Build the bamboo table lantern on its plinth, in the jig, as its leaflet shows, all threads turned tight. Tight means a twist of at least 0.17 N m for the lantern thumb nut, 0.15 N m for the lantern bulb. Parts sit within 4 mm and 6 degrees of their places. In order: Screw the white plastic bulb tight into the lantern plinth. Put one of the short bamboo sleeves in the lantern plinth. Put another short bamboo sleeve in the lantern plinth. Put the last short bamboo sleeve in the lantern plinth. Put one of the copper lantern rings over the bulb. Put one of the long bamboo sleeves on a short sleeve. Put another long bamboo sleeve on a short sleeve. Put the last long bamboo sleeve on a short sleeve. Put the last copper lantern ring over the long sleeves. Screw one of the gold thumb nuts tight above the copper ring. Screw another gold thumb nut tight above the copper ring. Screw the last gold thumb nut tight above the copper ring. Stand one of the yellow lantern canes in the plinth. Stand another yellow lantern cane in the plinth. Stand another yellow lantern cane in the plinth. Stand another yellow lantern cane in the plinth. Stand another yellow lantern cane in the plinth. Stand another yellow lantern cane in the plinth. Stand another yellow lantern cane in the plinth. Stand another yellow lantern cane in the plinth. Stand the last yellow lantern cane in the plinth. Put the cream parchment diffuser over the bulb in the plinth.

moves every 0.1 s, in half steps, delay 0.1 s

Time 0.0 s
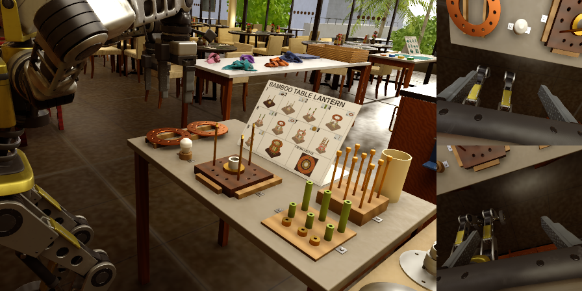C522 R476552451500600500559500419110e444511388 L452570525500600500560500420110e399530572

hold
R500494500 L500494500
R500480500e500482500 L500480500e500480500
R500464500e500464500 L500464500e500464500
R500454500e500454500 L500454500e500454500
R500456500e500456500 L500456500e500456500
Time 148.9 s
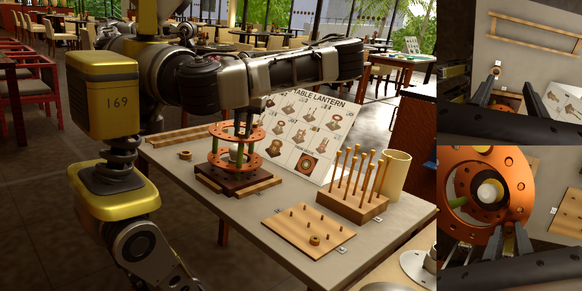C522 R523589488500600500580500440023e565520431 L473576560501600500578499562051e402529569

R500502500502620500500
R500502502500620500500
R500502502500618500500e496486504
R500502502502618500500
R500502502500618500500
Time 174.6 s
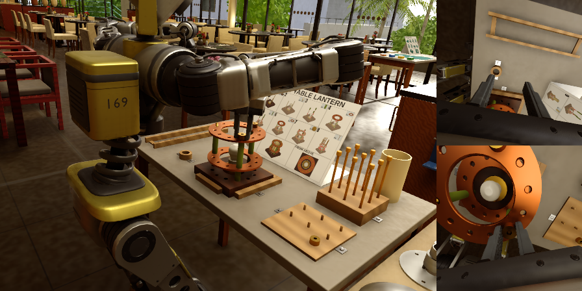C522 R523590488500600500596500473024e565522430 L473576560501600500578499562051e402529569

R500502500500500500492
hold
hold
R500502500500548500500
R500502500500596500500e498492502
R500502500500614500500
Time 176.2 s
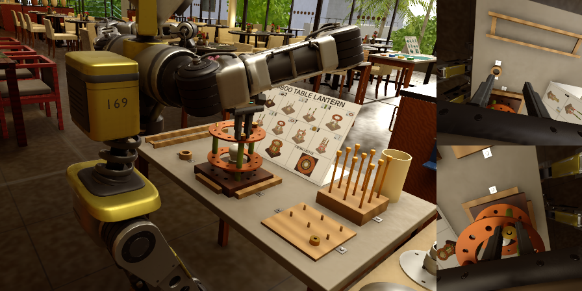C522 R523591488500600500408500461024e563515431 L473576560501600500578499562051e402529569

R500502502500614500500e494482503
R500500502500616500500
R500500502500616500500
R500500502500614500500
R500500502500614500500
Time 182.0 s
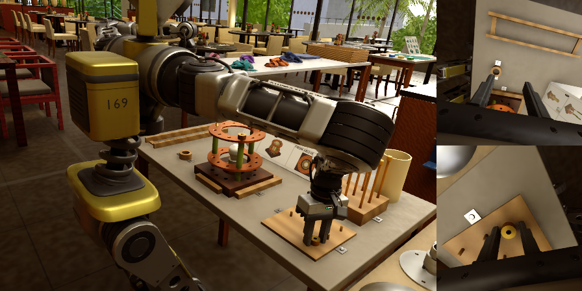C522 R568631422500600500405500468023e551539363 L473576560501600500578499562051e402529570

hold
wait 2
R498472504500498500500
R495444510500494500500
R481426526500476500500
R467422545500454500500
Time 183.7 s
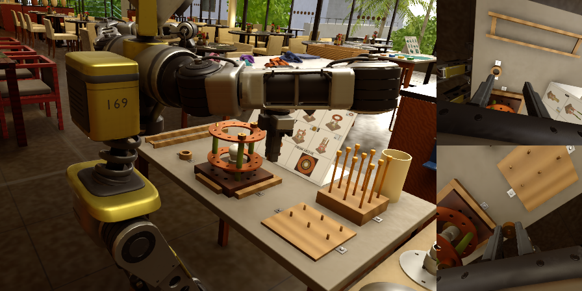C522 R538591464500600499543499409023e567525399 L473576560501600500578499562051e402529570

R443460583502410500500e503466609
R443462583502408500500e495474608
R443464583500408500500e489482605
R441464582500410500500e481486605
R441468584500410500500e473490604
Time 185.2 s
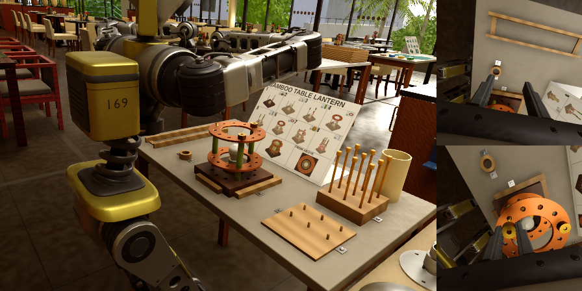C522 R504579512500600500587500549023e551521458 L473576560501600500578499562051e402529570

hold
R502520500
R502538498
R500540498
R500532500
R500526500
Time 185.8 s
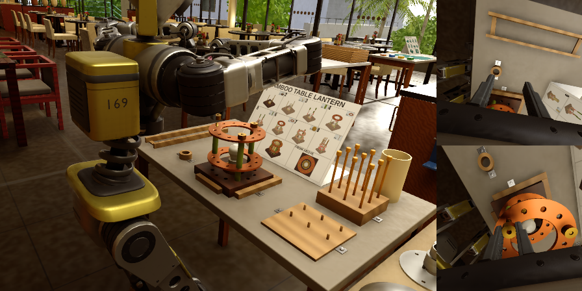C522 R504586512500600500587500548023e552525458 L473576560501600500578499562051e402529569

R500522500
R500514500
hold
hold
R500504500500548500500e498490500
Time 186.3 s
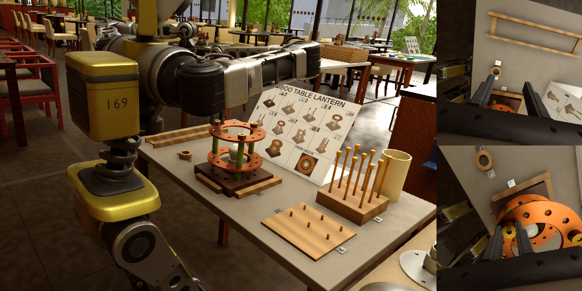C522 R504589512500600500587500548023e552526458 L473576560501600500578499562051e402529569

R500504500500594500500
R500504500500614500500
R500504500500616500500
R500504500500616500500
R500504500500616500500e496482500
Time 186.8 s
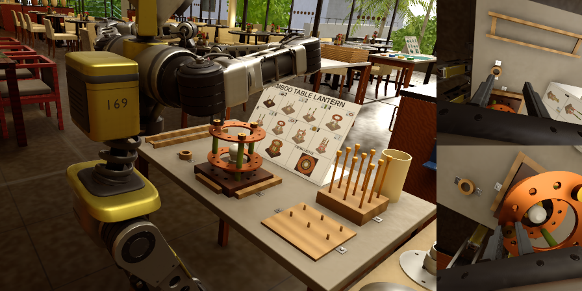C522 R504589512500600500594500465023e551523458 L473576560501600500578499562051e402529570

R500504502500616500500
R500504502500616500500
R500502502500616502500
R500502502500616502500
R500502502500616500500e492478501
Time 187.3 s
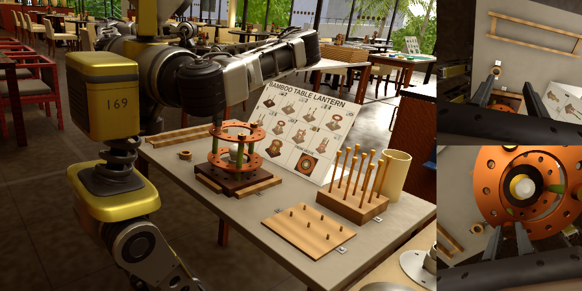C522 R504589512500600500516500401023e550519459 L473576560501600500578499562051e402529570

R500502502500616500500
R500502502500616500500
R500502502500616500500
R502502502502616500500
R502502502500616500500
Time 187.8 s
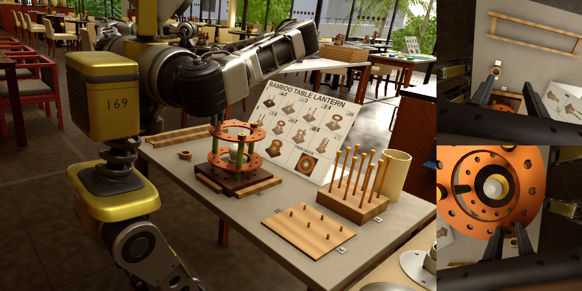C522 R504589512500600500428500430023e548515459 L473576560501600500578499562051e402529570

R502502502500616500500e486474503
R502502502500614500500
R502502502500614500500
R502502500500616500500
R502502500500616500500
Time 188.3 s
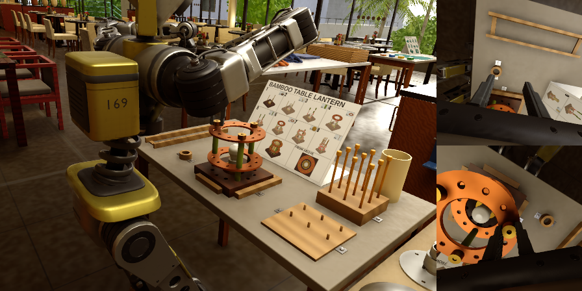C522 R504589512500600500408500538023e544508459 L473576560501600500578499562051e402529570

R502502500500616498500
R502502500500616500500
R502502500500614500500e474468501
R502502500500614498500
R502502500500616500500
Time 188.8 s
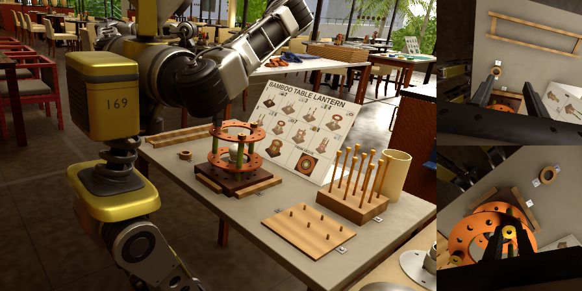C522 R504589512500600500478500598023e540501459 L473576560501600500578499562051e402529570

R502502500500616500500
R502502498498606500511
R502502500500566500500
R500502500500526500500
hold
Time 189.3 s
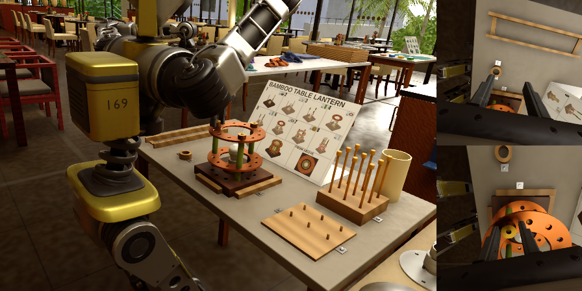C522 R504590512500600500566500576034e532494460 L473576560501600500578499562051e402529570

hold
hold
R500500500500452500500
R500500500500404500500
R500500500500384500500
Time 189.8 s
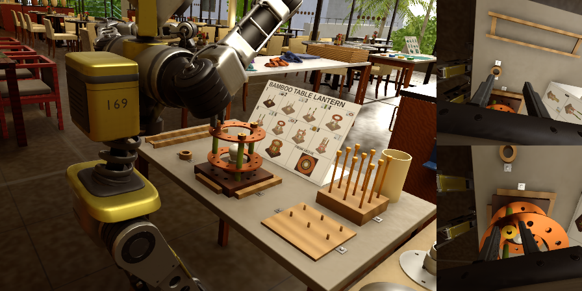C522 R504590512500600500547501588034e534495460 L473576560501600500578499562051e402529570

R500500500500384500500
R500500502500384500500
R500500502500384500500
R500500500502384500500
R500500500502384500500
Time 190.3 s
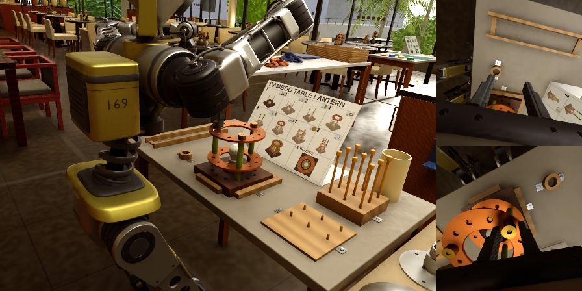C522 R504590512500600500436500577034e543506459 L473576560501600500578499562051e402529570

R500500500500384500500
R500500500500384500500e512520501
R500500500500384500500
R500500500500384500500
R500502500500384500500
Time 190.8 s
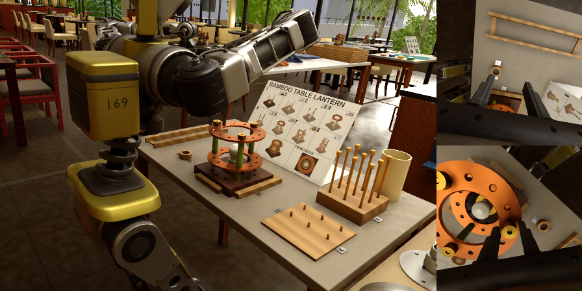C522 R504590512500600500400500491034e546510459 L473576560501600500578499562051e402529570

R500500500500384500500
R500500500500384500500
R500500500500384500500
R500500500500384500500e506514499
R498500500500384500500
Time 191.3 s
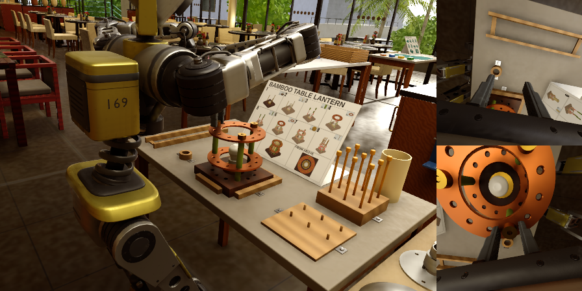C522 R504590512500600500471500404034e549518459 L473576560501600500578499562051e402529570

R500500500500384500500
R500500500500384500500
R500502500500384500500
R498500500500384500500
R500500500500384500500
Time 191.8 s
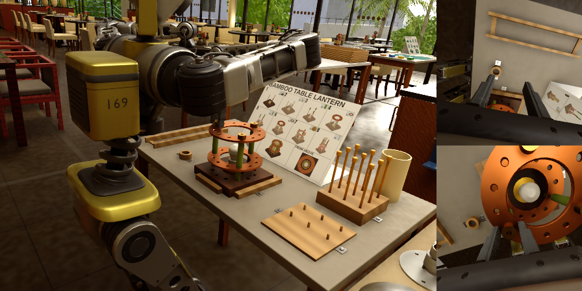C522 R504590512500600500570500429034e551523459 L473576560501600500578499562051e402529570

R500500500500384500500e502510500
R500500500500384500500
R500500500500384500500
R500500500500384500500
R500500502500392500483
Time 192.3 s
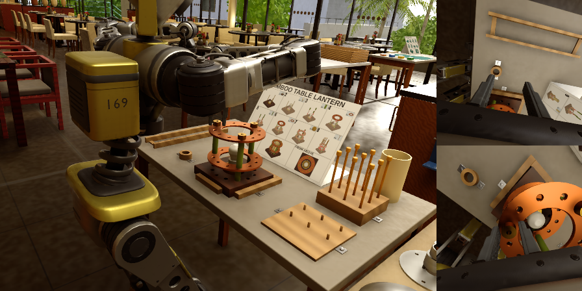C522 R504590512499600500599501517034e551525458 L473576560501600500578499562051e402529570

R500500502500432498500
hold
R500502500500496500500
hold
hold
R500502500500548500500e498488500
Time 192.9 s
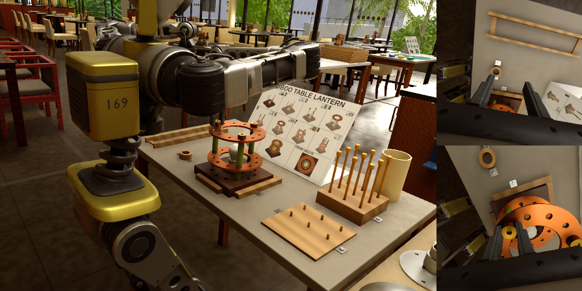C522 R504590512500600500583500555024e551527459 L473576560501600500578499562051e402529570

R500502500500596500500
R500502500500614500500
R500502500500616500500
R500502500500616500500
R500502500500616500500
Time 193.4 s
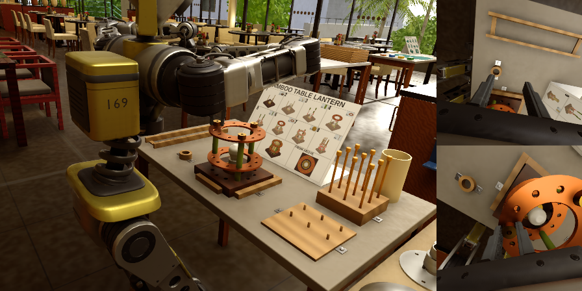C522 R504590513500600500598500482024e551524459 L473576560501600500578499562051e402529570

R500502500500616500500e496482500
R500502500500616500500
R500502500500616500500
R500502500500616500500
R500502500500616500500
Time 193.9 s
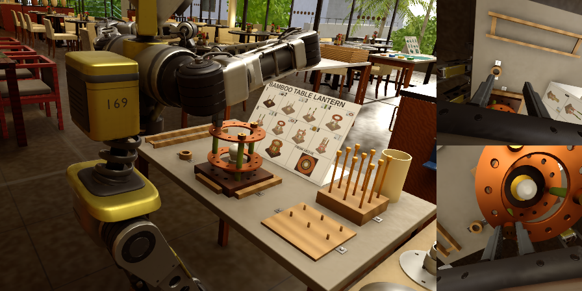C522 R504590512500600500521500402024e550520459 L473576560501600500578499562051e402529570

R500502500500616500500e494480499
R500502500500616500500
R500502500500616500500
R500502500500616500500
R500502500500616500500e490478501
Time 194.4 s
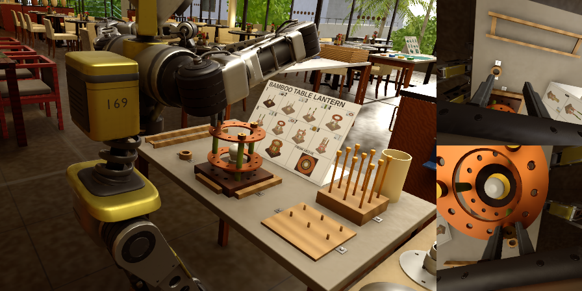C522 R504590512500600500424500435024e548515459 L473576560501600500578499562051e402529569

R500502500500616500500
R500502500500616500500
R500502500500616500500
R500502500500616500500e484472500
R500502500500618500500
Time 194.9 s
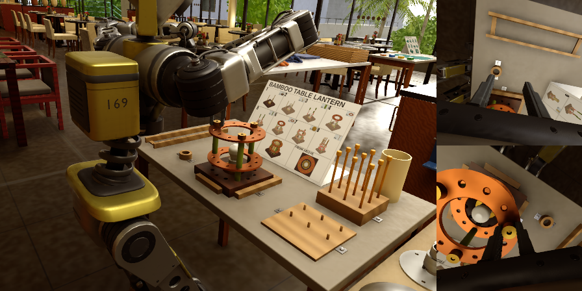C522 R504590512500600500407500536024e544508459 L473576560501600500578499562051e402529570

R500502500500616500500
R500502500500616500500
R500502500500616500500
R500502500500616500500
R500502500500616500500
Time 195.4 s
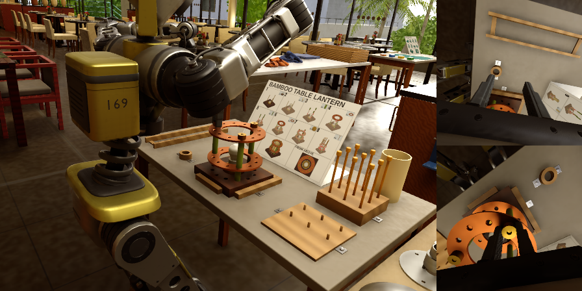C522 R504590512500600500477500597024e540503459 L473576560501600500578499562051e402529570

R502502500500616500500
R502502500500608500510
R502502500500568500509
R502502500500526500500
hold
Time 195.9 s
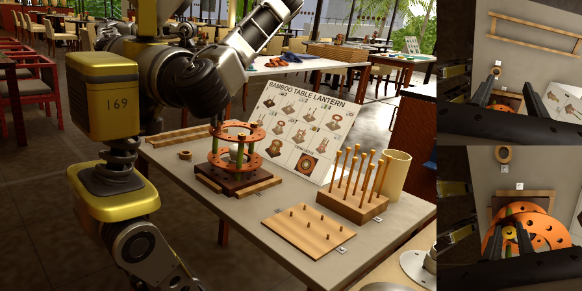C522 R504590513500600500565500576024e534496460 L473576560501600500578499562051e402529570

hold
hold
hold
hold
R498500500500452500500
R498500500500404500500
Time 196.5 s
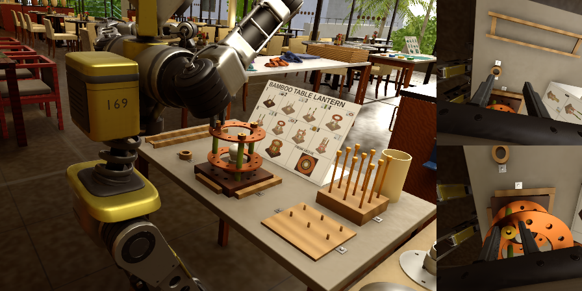C522 R504590513500600500566500575033e534496460 L473576560501600500578499562051e402529570

R500500500500386500500
R502500500500384500500
R500500500500384500500
R500500500500384500500e518522500
R500500500500384500500
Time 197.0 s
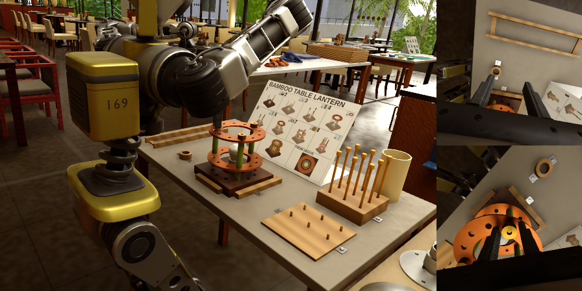C522 R504590512500600500463500593033e542505459 L473576560501600500578499562051e402529569

R500500500500384500500
R500500500502384500500
R500500500502384500500
R500500500500384500500
R500500500500384500500
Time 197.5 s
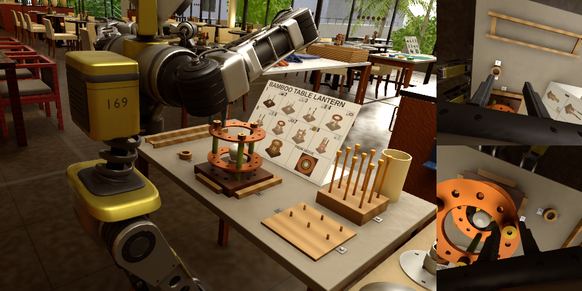C522 R504590512500600500401500512033e547512459 L473576560501600500578499562051e402529569

R500500500500384500500
R500500500500384500500
R500500500500384500500e506514499
R500500500500384500500
R498500500500384500500
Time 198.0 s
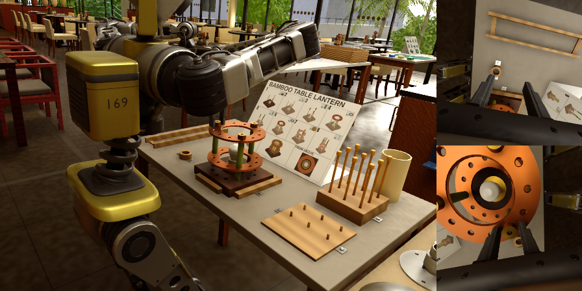C522 R504590512500600500434500425033e549516459 L473576560501600500578499562051e402529569

R500500500500386500500
R502500500500384500500
R500500500500384500500
R500500500500384500500
R498500500500384500500e502510500
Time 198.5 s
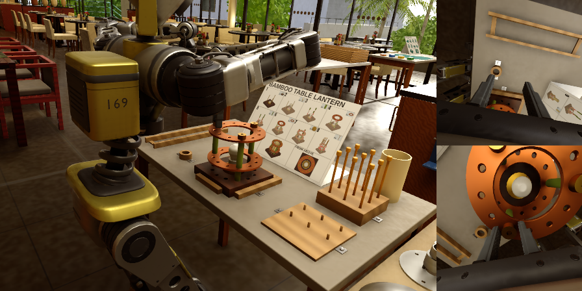C522 R504590512500600500544500410033e551522459 L473576560501600500578499562051e402529569

R500502500500384500500
R500500500500384500500
R500500500500384500500
R500500500500384500500
R500500500500384500500e500506502
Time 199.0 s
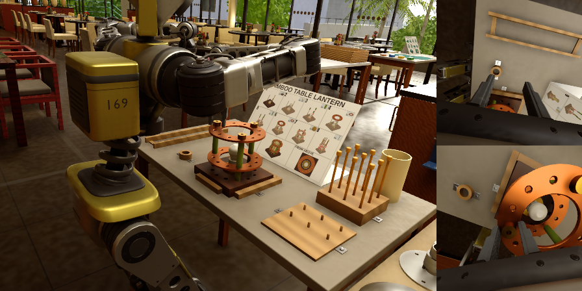C522 R504590512500600500599500485033e551525459 L473576560501600500578499562051e402529570

R500500500500392500484
R500500500500432500500
R500500500500474500500
hold
R500502500500500500493
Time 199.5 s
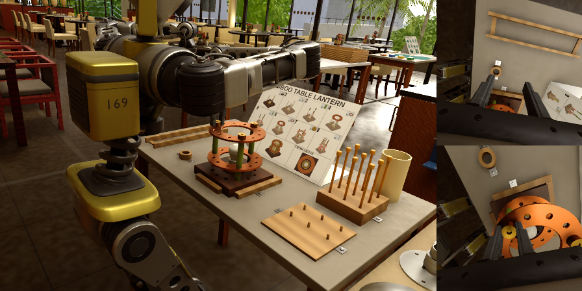C522 R504590512500600500583500555024e551527459 L473576560501600500578499562051e402529570

hold
R500500500500502500504
hold
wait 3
R500502500500548500500
R500502500500596500500
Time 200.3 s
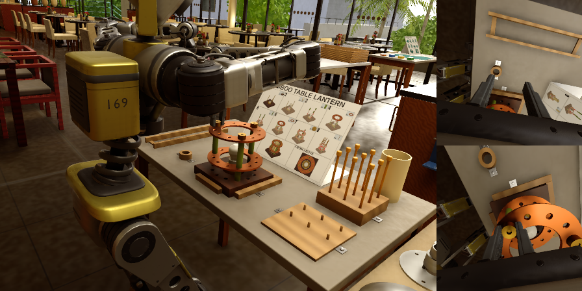C522 R504590512500600500584500555024e551527459 L473576560501600500578499562051e402529569

R500502500500614500500
R500502500500614500500
R500502500500616500500e494484503
R500502500500616500500
R500502500500616500500
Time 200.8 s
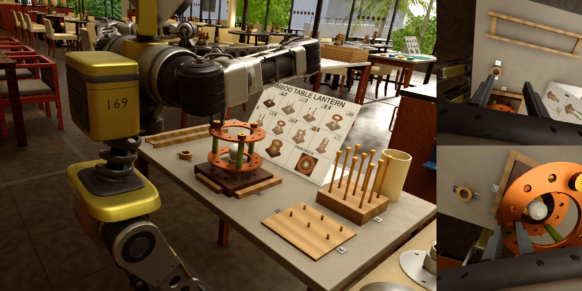C522 R504590512500600500587500451024e551523459 L473576560501600500578499562051e402529569

R500502500500616500500
R500502500500618500500
R500502500500618500500e494482501
R500502500500616500500
R500502500500616500500
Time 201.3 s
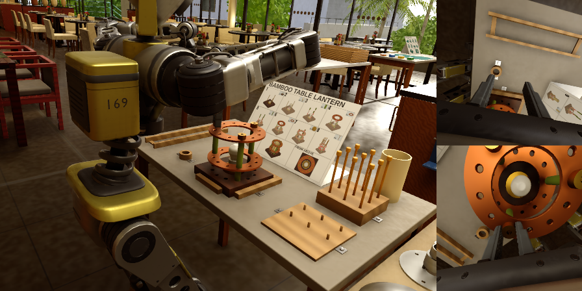C522 R504590513500600500498500400024e549519459 L473576560501600500578499562051e402529570

R500502500500616500500
R500502500500616500500e492478499
R500502500500616500500
R500502500500616500500
R500502500500616500500
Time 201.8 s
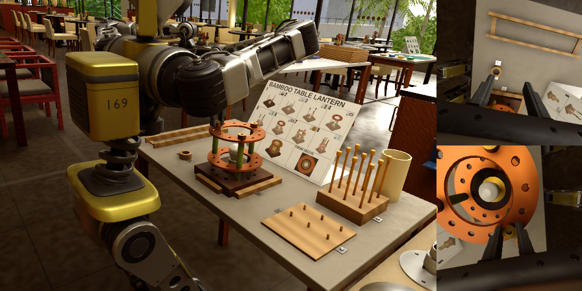C522 R504590513500600500412500453024e547514459 L473576560501600500578499562051e402529570

R500502500500618500500
R500502500500618500500e488474501
R500502500500616500500
R500502500500616500500
R500502500500616500500
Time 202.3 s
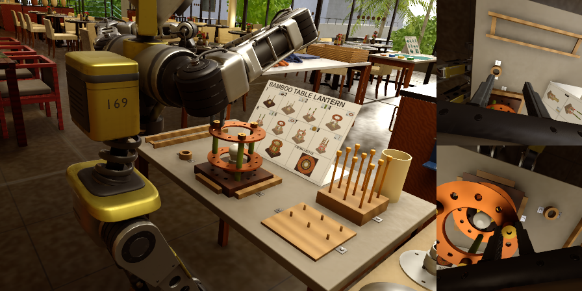C522 R504590513500600500412500547024e545509459 L473576560501600500578499562051e402529570

R500502500500616500500
R500502500500616500500e476468501
R500502500500616500500
R500502500500616500500
R500502500500616500500
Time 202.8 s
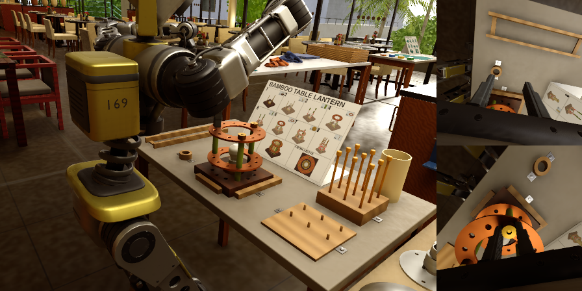C522 R504590513500600500510500600024e538500460 L473576560501600500578499562051e402529570

R500502500500608500510
R500502500500570500500
hold
hold
hold
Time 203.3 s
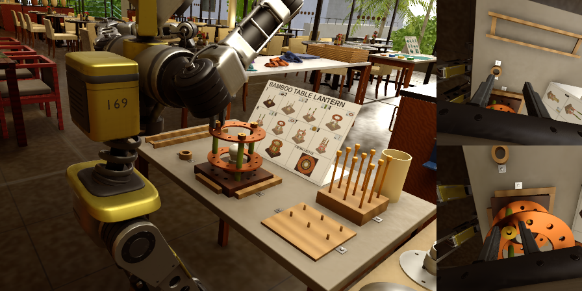C522 R504590512500600500567500574034e534496460 L473576560501600500578499562051e402529570

hold
R500500500500452500500
R500500500500404500500
R500500500500386500500
R500500500500386500500
R500500500500384500500
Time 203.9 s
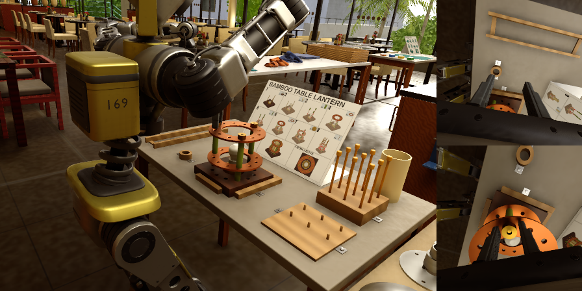C522 R504590512500600500517500598034e539500460 L473576560501600500578499562051e402529570

R502500500500384500500
R500500500500384500500
R500500500500384500500
R500500500502384500500
R500500500502384500500
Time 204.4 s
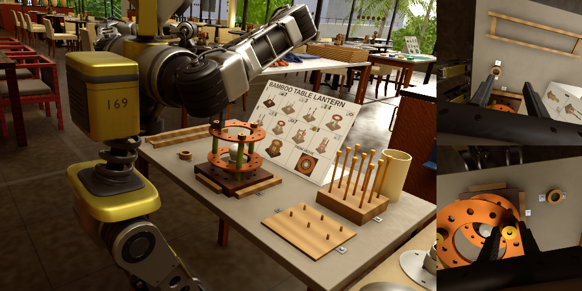C522 R504590512500600500416500554034e546510459 L473576560501600500578499562051e402529569

R500500500500384500500e510518499
R500500500500384500500
R498500500500384500500
R500502500500382500500
R500500500500382500500
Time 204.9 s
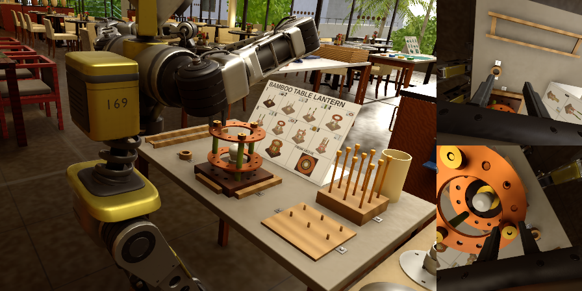C522 R504590512500600500413500451034e548516459 L473576560501600500578499562051e402529569

R500500500500384500500
R500500500500384500500
R500500500500384500500e504514500
R500500502500384500500
R500500500500384500500
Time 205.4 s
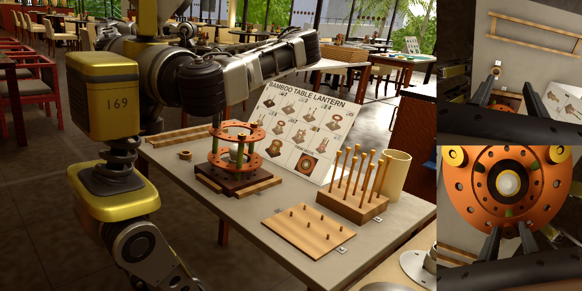C522 R504590512500600500491500400034e550520459 L473576560501600500578499562051e402529569

R500500500500384500500
R500500500500384500500
R500500500500384500500e502508500
R500500500500384500500
R500500500500384500500
